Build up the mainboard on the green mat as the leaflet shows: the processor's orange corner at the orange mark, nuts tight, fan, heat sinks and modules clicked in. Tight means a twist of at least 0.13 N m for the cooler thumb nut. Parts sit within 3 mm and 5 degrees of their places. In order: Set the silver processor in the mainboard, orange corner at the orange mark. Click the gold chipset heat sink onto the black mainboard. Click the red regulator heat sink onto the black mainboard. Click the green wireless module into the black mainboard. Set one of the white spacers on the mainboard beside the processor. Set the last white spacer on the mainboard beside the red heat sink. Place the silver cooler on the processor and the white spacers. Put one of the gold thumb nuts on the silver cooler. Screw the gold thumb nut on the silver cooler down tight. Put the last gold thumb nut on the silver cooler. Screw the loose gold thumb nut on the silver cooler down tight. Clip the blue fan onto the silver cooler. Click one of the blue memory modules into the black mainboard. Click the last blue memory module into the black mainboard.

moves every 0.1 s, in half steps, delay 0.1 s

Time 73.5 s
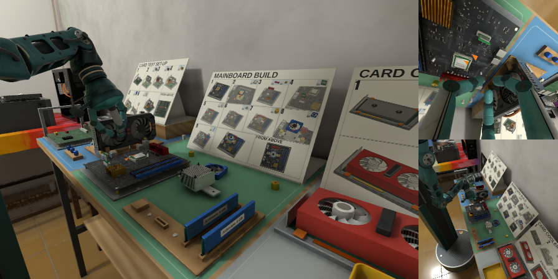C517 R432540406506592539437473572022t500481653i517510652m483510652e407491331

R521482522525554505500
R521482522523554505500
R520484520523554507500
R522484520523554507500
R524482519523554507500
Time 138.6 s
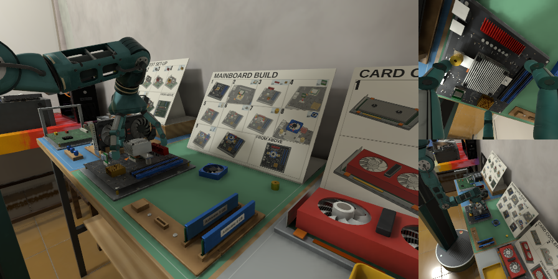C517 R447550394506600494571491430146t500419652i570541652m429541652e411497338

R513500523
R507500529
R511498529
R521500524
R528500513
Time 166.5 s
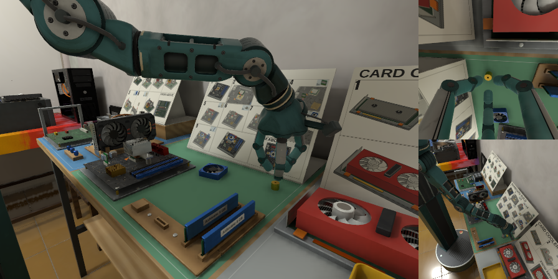C517 R537553359504598518404509473024t500479652i517510653m482510652e454483338

R502502502
hold
hold
hold
R498518502t500498500i502501500m498501500
R499536506
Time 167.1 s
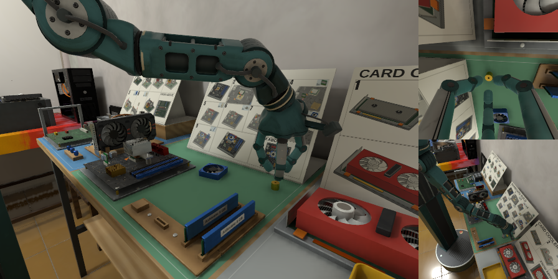C517 R538553359504598518404509473024t500479652i517510653m482510652e454483338

R499542508i502501500
R503536506
R500522504500502500500
hold
hold
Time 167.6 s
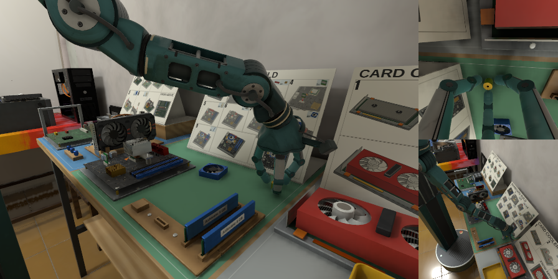C517 R538562360504598518404509474028t500477652i519511653m481511652e458480339

hold
hold
Rt500503500i497498500m502499500
Rt500505500i495497500m504498500
Rt500505500
Rt500505500i495497500m504498500
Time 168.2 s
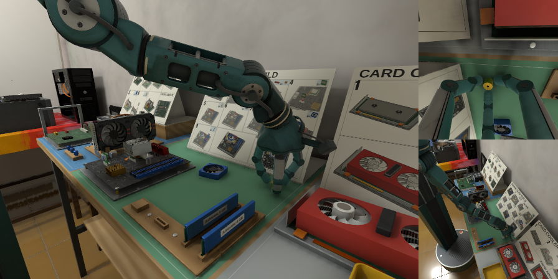C517 R538562361504598517404509474024t500480652i518510653m482510652e458480340

Rt500505500i495497500m504498500
Rt500505500i495497500m504498500
Rt500501500i495497500m502499500
Rt500503498i495497497m504498498
Rt500506496i491495494m509495495
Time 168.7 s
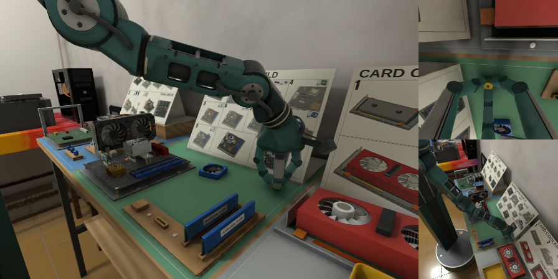C517 R538562361505598518404509474014t500485653i513507654m485509653e458480340

Rt500507496
hold
hold
R500476496
R497454492500498500500
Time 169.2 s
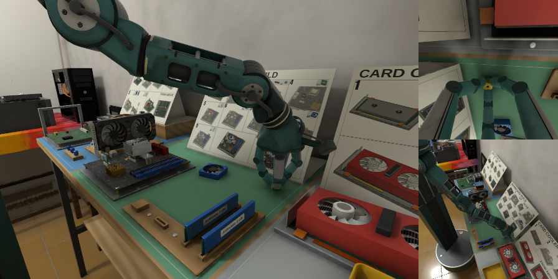C517 R537562361504598518404509474012t500486652i511507652m486508652e458480340

R480446484498496500500
R458454485498494500500
R432468504498482500500
R410482526498468500500
R402490541496460502500
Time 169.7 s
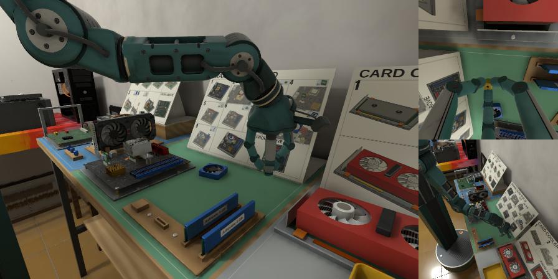C517 R529550359504599517406509468012t500486652i511507652m486508652e445488338

R401492548496460502500
R403492547498460502500
R401492546498458502500
R403492545498458502500
R403492545500460502500
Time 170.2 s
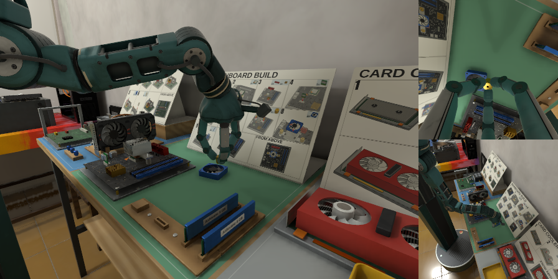C517 R504548370498599514423507437012t500486652i511507652m486508652e426495338

R403492545500460504500
R401492546500460504500
R403492545500460504500
R403494545502460504500t500505498i492496496m509494495
R404496543502462504500
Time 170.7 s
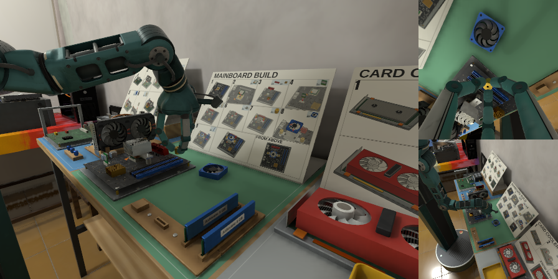C517 R478545382492599511451506413012t500486652i511507652m486508652e412497336

R412500540502464504500
R433512532500476502500
R458520521500488502500
R481516508t500505498i494497497m507495496
R494506503t500504499i495498498m506496497
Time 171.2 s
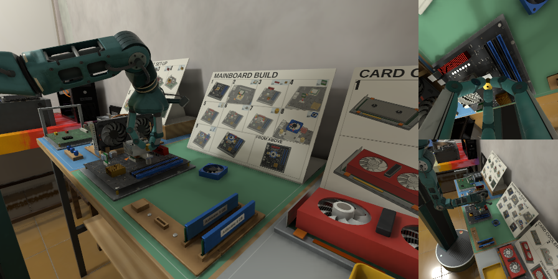C517 R458547391488599509474505404012t500486652i511507652m486508652e405497333

R500500500m506495497
Rm506495496
Rm506495496
hold
R500500500502500498500m506495497
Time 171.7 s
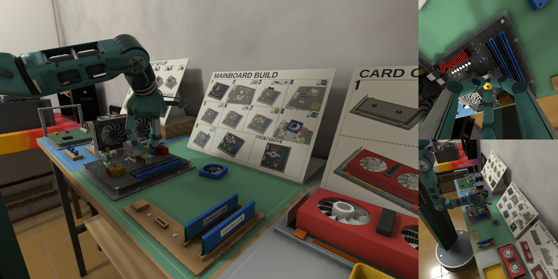C517 R457548391487599509474506404013t500485653i512507653m486508652e405497333

R498500500506500495500
R498502498505500493500
R498506498
R500508500m506495497
R500510500
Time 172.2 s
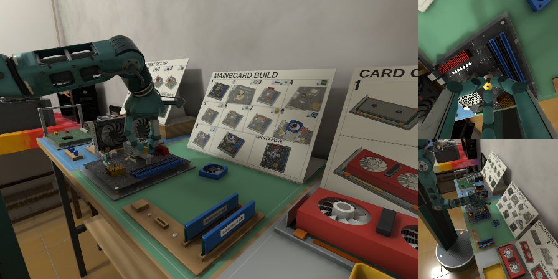C517 R457548391491599512475509404013t500485653i512507653m486508652e402497331

R502508502m506495497
R500508500m506495497
R500506500m506495497
Rm506495497
Rm506495497
